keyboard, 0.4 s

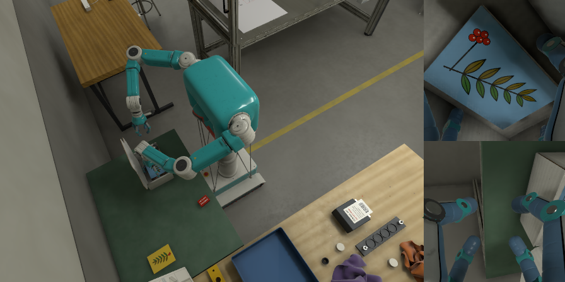R -539 1279 861, -4 97 -26, -25 -26 -93, 50, tips 0 -31 123, 32 0 123, 0 32 123, -31 0 123. L -470 1370 662, 0 100 -1, 87 1 49, 108, tips 0 60 124, 88 0 114, 0 -62 124, -89 0 114. Base. Camera 1396, -8 86 51, 100 9 0

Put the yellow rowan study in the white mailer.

L> r47 z2
